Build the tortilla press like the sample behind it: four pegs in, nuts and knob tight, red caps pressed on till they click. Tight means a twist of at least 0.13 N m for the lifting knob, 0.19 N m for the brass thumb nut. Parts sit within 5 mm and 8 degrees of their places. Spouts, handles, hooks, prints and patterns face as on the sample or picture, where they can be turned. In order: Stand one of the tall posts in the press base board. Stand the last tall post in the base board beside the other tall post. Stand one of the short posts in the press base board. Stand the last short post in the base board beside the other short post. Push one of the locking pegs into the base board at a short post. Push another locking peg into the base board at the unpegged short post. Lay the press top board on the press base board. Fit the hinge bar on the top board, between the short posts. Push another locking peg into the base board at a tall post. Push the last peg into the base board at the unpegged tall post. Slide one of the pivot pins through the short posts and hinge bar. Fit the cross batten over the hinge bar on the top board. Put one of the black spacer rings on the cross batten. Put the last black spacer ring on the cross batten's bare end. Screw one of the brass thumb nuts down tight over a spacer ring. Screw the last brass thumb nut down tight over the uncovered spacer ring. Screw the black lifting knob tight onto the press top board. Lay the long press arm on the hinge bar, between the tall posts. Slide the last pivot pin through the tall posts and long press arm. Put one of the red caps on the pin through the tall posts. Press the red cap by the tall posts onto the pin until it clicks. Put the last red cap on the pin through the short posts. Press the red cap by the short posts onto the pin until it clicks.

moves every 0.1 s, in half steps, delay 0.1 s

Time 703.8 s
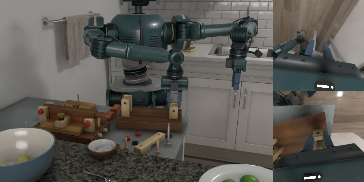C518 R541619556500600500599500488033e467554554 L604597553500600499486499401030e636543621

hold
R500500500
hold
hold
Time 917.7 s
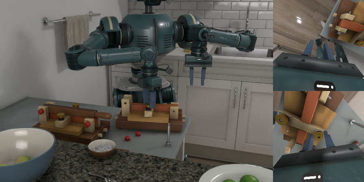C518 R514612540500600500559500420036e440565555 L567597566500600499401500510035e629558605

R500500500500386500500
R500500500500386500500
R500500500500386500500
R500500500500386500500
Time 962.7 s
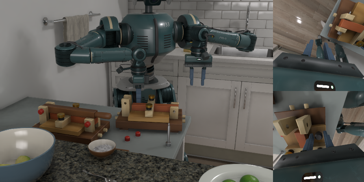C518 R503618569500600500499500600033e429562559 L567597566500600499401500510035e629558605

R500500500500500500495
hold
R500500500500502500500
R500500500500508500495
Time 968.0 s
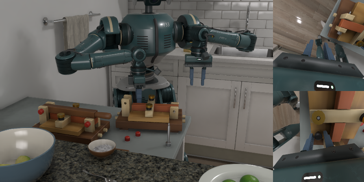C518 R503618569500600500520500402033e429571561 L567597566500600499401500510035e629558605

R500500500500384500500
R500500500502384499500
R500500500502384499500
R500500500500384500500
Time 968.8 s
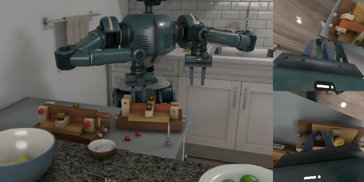C518 R503618569500600500591500541033e428566560 L567597566500600499401500510035e629558605

R500500500500384500500
R500500500500384500500
R500500500500388500500
R500500500500406500500
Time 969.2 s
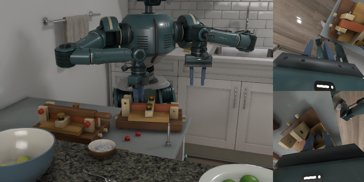C518 R503618569500600500540500592033e428564559 L567597566500600499401500510035e629558605

R500500500500432500500
R500500500500464500500
R500500500500488500500
R500500500500498500500
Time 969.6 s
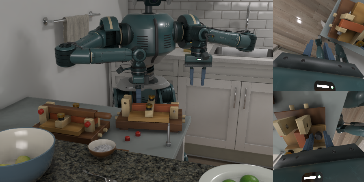C518 R503618569500600500499500600033e429563559 L567597566500600499401500510035e629558605

hold
R500500500500500500495
hold
R500500500500502500500
R500500500500502500495
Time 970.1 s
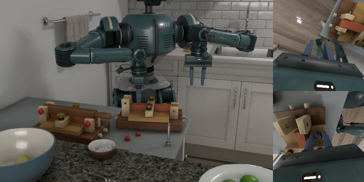C518 R503618569500600500499500600028e429563559 L567597566500600499401500510035e629558605

R500500500500508500500
R500502500500534500495
R500502500500568500500
R500502500500594500500
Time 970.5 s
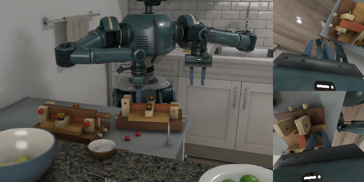C518 R503618569500600500510500600024e429563559 L567597566500600499401500510035e629558605

R500504500500608500500e498504501
R500504500500616500500
R500504500500618500500
R500504500500618500500
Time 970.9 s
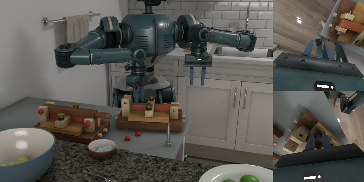C518 R503618569500600500581500559024e428565560 L567597566500600499401500510035e629558605

R500504500501618502500
R497506500501618502500
R498506497501620502500
R498504497500622500500
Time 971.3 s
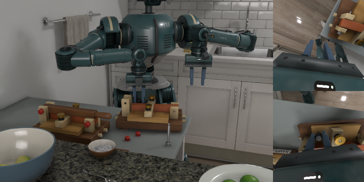C518 R504619569500600500600500491025e429567560 L567597566500600499401500510035e629558605

R496504498500622500500e495508504
R496504498500620500500
R494504499501620502500
R494504499503622500500
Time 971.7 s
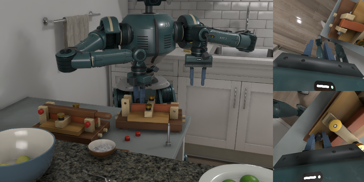C518 R504619569500600499560499420025e429569560 L567597566500600499401500510035e629558605

R494504502500620500500
R494506502501620502500
R495506504501620502500
R497504502501620502500
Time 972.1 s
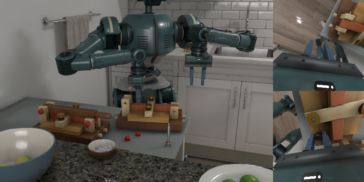C518 R504619569501600500469500405025e429573562 L567597566500600499401500510035e629558605

R497506502501620502500e502510503
R499506498501620502500
R499504498501622502500
R500504497503622500500
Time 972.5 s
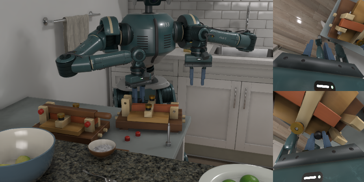C518 R503619570500600499413500450025e429575562 L567597566500600499401500510035e629558605

R500504497500620500500
R498504497500620500500
R498504497500616500500
R496504498501598502500
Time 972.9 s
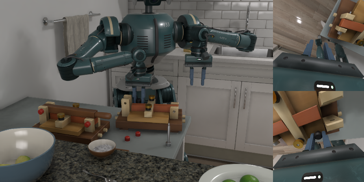C518 R504619569500600499405501532025e430578563 L567597566500600499401500510035e629558605

R496504498501574502500
R494504499501542502500
R493504498
hold
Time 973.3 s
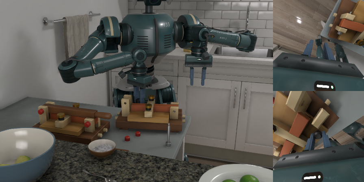C518 R504619569501600500433501574025e430581564 L567597566500600499401500510035e629558605

hold
R493504498501524502500e496498501
R493504498501542502500
R492504499501534502500
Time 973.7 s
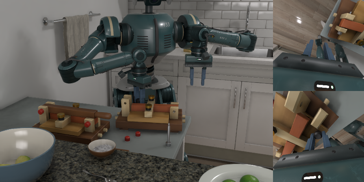C518 R504619569501600500438500578025e430581564 L567597566500600499401500510035e629558605

hold
R493504501500506503500
hold
hold
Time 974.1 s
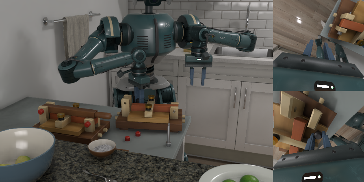C518 R504619569501600500450500586024e430581564 L567597566500600499401500510035e629558605

R493504501501518502500
R493504501501530502500
R493504501501526502500
hold
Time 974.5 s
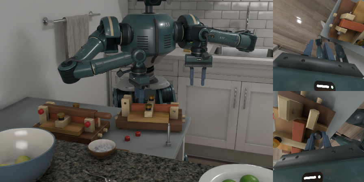C518 R504619569501600500459500591025e430582564 L567597566500600499401500510035e629558605

hold
R496502501500502503510
R498502501500496503509
R502500499500466500500
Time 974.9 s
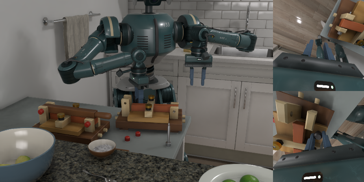C518 R504620569500600500463500593029e430582564 L567597566500600499401500510035e629558605

R500500500500434500500
R498500501500408500500
R497500502500392500500
R498500501500386500500
